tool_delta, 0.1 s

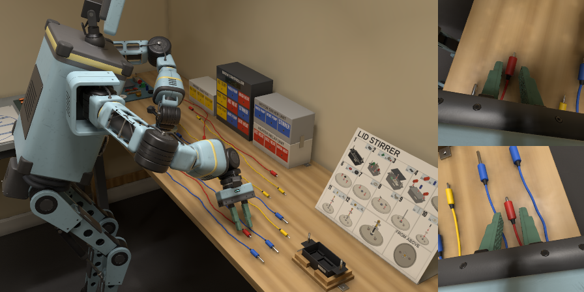R 81 943 1267, 28 79 -55, -90 1 -44, 26. L -255 944 1825, -35 79 49, 82 0 58, 26. Base. Camera 970, 0 47 88, 100 0 0

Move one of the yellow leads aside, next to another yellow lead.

R494488469500500500500 L511514482 B500500500
